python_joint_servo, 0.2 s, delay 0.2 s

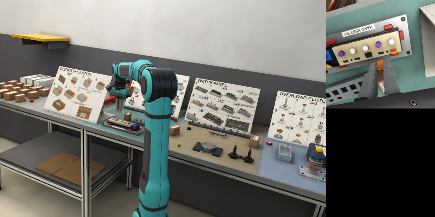R joints -52 0 101 0 80 49, 424 464 106, 0 -1 -100, -5 100 -1, 11. Base. Camera -716 -399 601, 85 43 -32, 48 -87 9
arm.servo_j([-0.908, -0.007, 1.758, -0.005, 1.396, 0.861])
arm.gripper.move(0.011)
base.move(0.000, 0.000, 0.000)

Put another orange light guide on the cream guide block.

arm.servo_j([-0.911, -0.003, 1.816, -0.003, 1.328, 0.838])
arm.gripper.move(0.000)
